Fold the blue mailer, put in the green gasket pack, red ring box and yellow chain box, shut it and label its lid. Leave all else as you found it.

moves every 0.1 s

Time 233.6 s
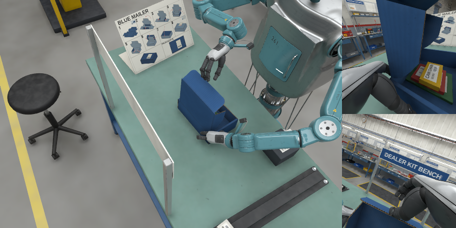C557 R540706433485583446422457455030t515524624i521569625m504570625e536695535 L547773405500582557600499501096t515512623i521406627m504393625e639714377

R476504497509499471500 Li500499499
R475508497509500471500 Li500497499
R475509497509500471500 Li500496499
R475510496509500472500 Li500491498
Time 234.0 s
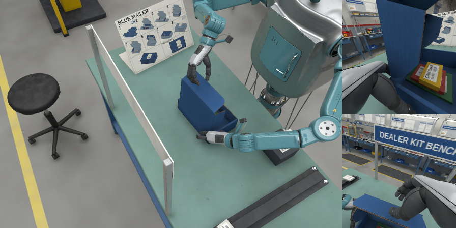C557 R529709432528587459413505452030t515524624i521569625m505569625e536692534 L547773405500582557600499501096t515512623i521403626m504393625e639714377

R475510496509500472500 Li500491498
R474511497509500472500
R476511497508500474500 Li500497499
R486507498505500483500
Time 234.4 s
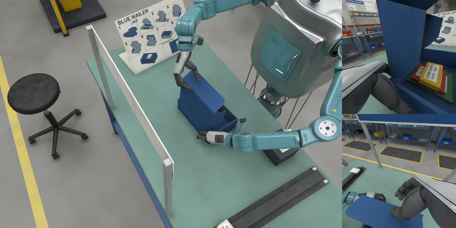C557 R520713431560574469423544454030t515524624i521569625m505569625e537689523 L546773405500582557600499501096t515512623i521395624m504393625e639713377

hold
hold
R499500501
R499502499t500496500i500504500m500503500
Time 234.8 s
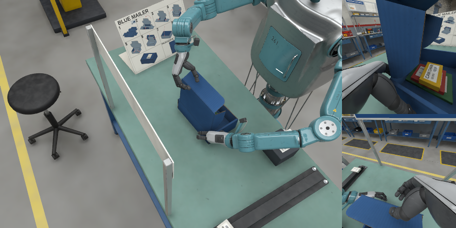C557 R520713431562573470424545454030t515524624i521569625m505569625e537688521 L546773405500582557600499501096t515512623i521395624m504393625e639713377

R502506492501497500500t500492500i500507500m500507500 L503501500500498500500
R506509487501494499500 L507501501500496500500
R505506489501495499500 L509501501500495500500
L508501502500496500500
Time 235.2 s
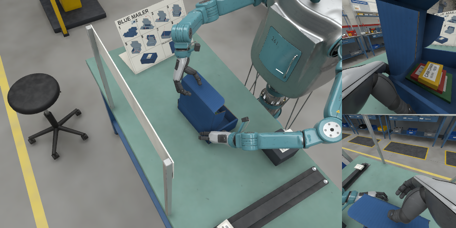C557 R522715427564572474427547450044t515517624i522576625m504576625e539688516 L549773405497582557600499506096t515512623i521395624m504393625e643713375

L505500502
R500500501
hold
hold
R506507499
